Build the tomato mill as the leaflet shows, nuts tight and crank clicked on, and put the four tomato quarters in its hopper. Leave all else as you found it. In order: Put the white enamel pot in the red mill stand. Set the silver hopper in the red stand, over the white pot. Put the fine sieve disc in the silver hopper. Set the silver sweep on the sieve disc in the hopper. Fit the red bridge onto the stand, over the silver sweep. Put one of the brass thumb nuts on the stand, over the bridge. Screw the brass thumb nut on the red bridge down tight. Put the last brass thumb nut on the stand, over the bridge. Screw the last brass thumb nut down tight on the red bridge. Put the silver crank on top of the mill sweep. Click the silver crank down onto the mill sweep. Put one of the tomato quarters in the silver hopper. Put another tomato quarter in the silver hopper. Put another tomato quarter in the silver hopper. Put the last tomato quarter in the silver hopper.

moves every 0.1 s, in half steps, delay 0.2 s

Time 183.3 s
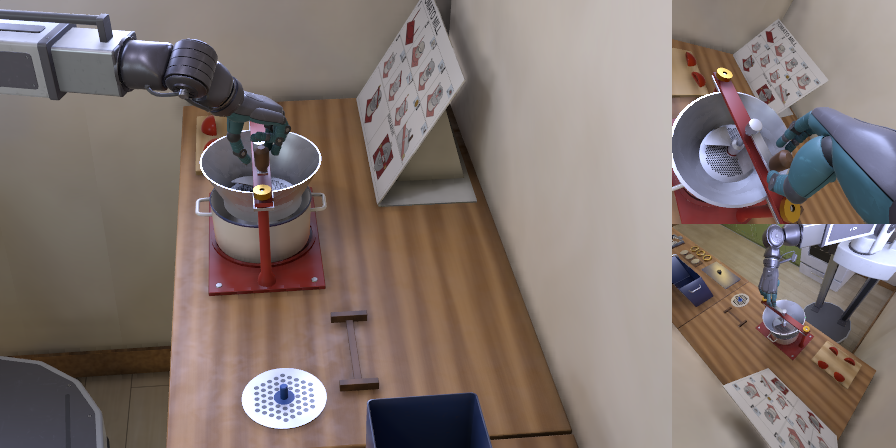C536 R468733621503600503580496560036t515522622i524572623m506574623r492529571l482531562e423685607

R501468502r500501503l500501502
R502466508l500501502
R503472523498500501500l500500504
R506486551496500502500l500500503
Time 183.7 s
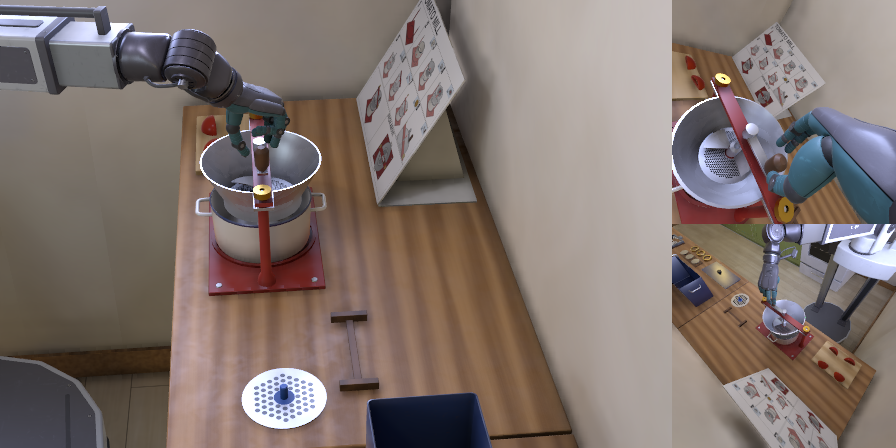C536 R468728622503600503580496560036t515522622i524573623m506573623r491531577l482532567e423682607

R510498573497500504500l500500501
R517516577497500504500l500500501
R519532569497500504500
R516536545
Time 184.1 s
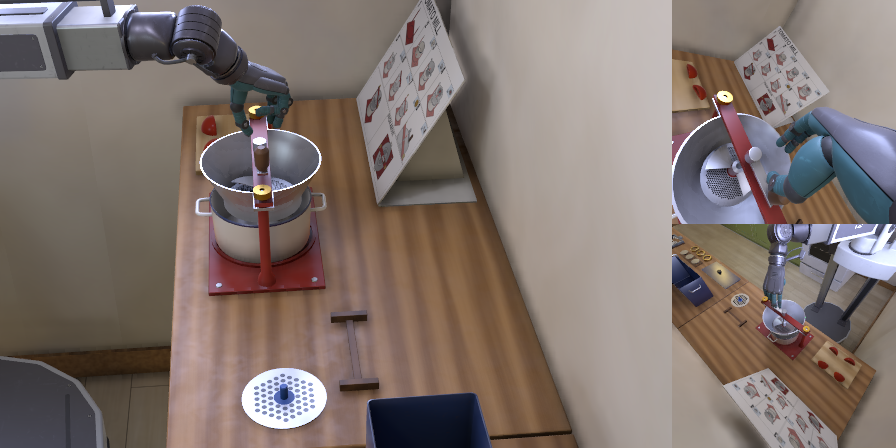C536 R470726634501600501580499560036t515522622i524573623m506573623r491531578l482532570e424679616

R513530520
R507516505
hold
hold
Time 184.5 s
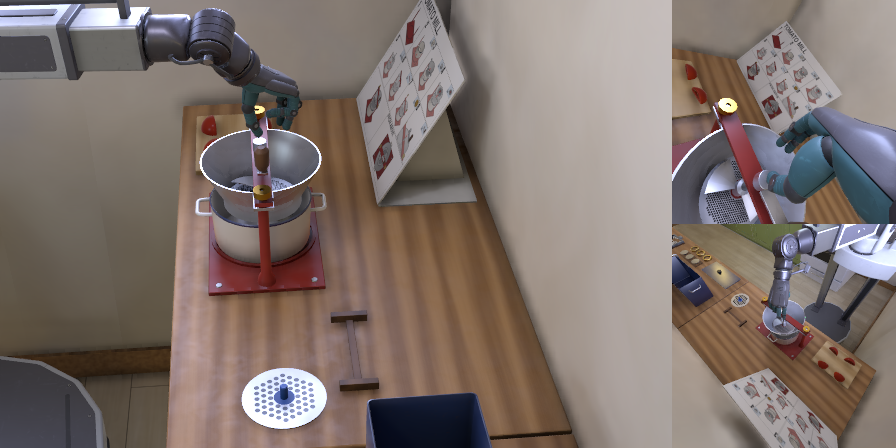C536 R473733642499600500580501560036t515522622i524573623m506573623r491531578l481532570e428684625

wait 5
R502506499
R502510499
R502512499
R502512499
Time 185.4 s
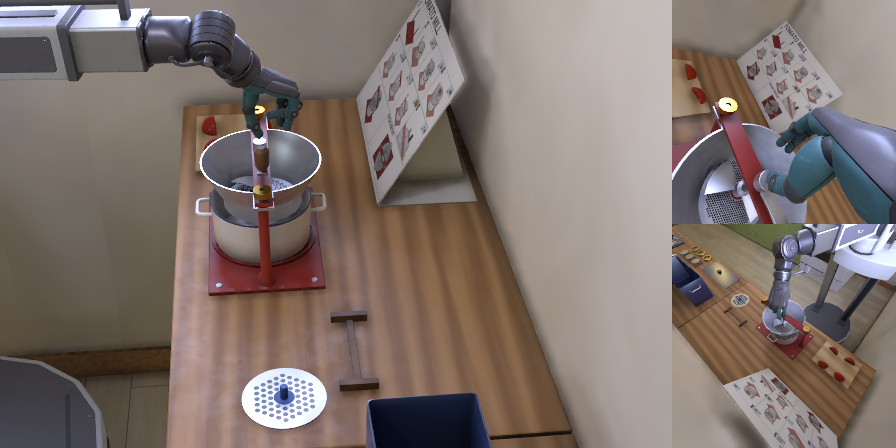C536 R473734642500600500580500560036t515522622i524573623m506573623r491531578l481532570e428685625

R502514499
R503518501
R503518501
Rt499498502
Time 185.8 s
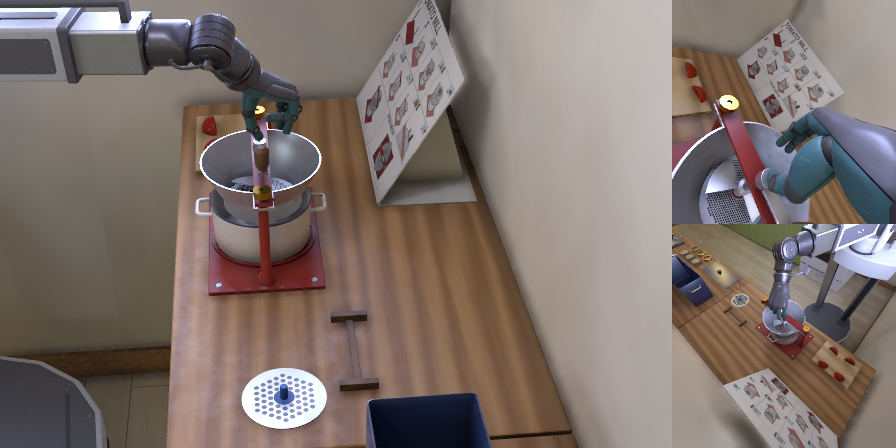C536 R472735642499600500580501560035t515523621i524573623m506573623r491531578l481532570e428686625

hold
hold
R504520500
R503524501t500497503
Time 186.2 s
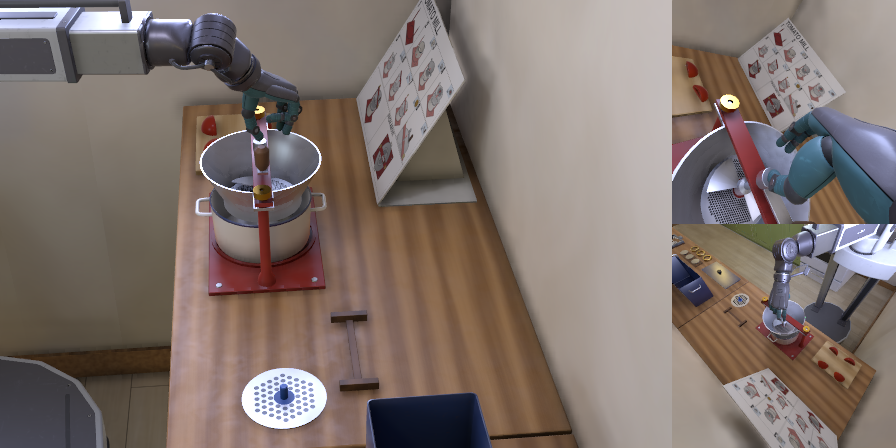C536 R472735642499600499580502560034t515523621i524573623m506573623r491531578l481532570e429686625

R503526501
R503528501
Rt500496503
hold
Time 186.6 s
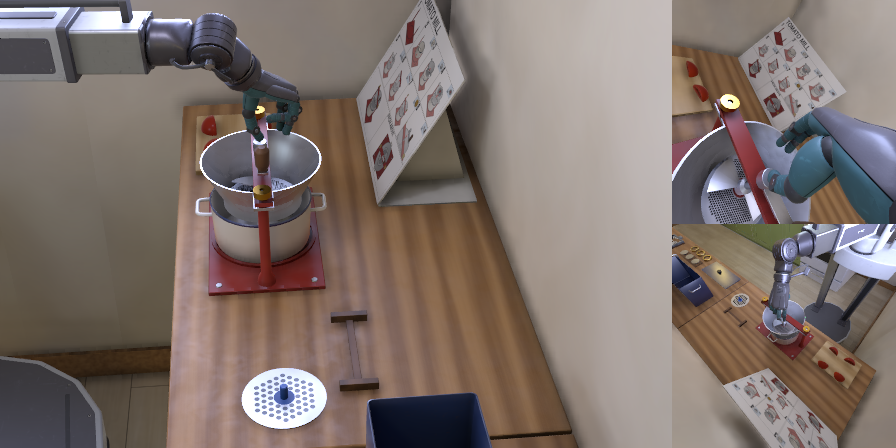C536 R472735642498600499580502560034t515523621i524573623m506573623r491531578l481532570e429686626

Rt500495503
hold
R502526499
R502514499
R502500499t501495503
